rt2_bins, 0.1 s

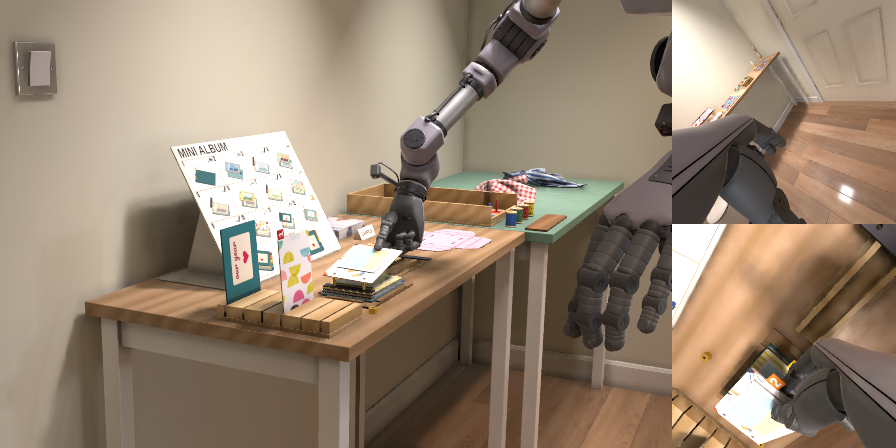R 259 -506 72, 78 56 -28, -19 -22 -96, 0, tips 15 39 124, 21 55 126, 5 55 125, -12 43 56, -28 40 50. L 593 425 239, 0 0 -100, -100 0 0, 96, tips 15 12 123, 26 -105 124, 5 -106 125, -16 -106 122, -40 -102 103. Base. Camera 1124 891 439, -47 -86 -19, -88 48 1

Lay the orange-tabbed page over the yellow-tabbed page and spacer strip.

0 128 128 127 128 128 128 255 128 128 128 128 128 128 128 128 128 128 128 128 128 128 128 128 128 128 128 128 128 0 128 128 128 128 128 128 128 128 128 128 128 128 128 128 128 128 128 128
